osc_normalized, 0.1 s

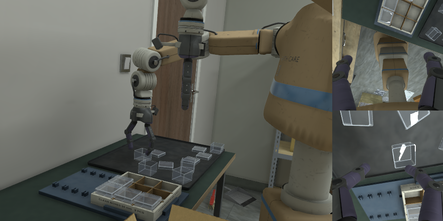R 478 -260 84, 0 0 -100, -81 58 0, 63, tips 0 -40 146, 0 40 146. L 344 39 314, 0 0 -100, 0 -100 0, 126, tips 0 75 146, 0 -74 147. Base. Camera 364 776 422, 3 -98 -19, -100 -4 8

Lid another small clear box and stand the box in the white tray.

[-0.039, -0.144, -0.012, 0.003, -0.003, 0.019, 0.00, 0.000, 0.000, 0.000, 0.000, 0.000, 0.000, 0.000, 0.000, 0.000, 0.000, 0.000, 0.000, -1.00, 0.000, 0.000, 0.000, 0.000, 0.000, 0.000, 0.000, 0.000, 0.000]
